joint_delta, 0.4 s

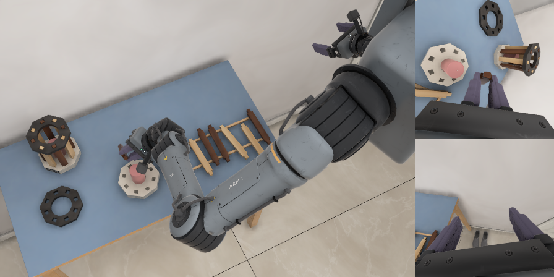R joints -49 -8 -1 129 9 -28 163, 317 -263 287, 77 -14 -62, -6 -99 15, 94. L joints 17 49 -54 86 -4 -57 -11, 500 412 176, 50 38 -78, 79 17 59, 20. Torso joints 683. Base. Camera -79 687 1493, 30 -33 -90, -70 -71 2

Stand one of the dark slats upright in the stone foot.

R500500501500500499501500 L555438628386158354397481 B500500500
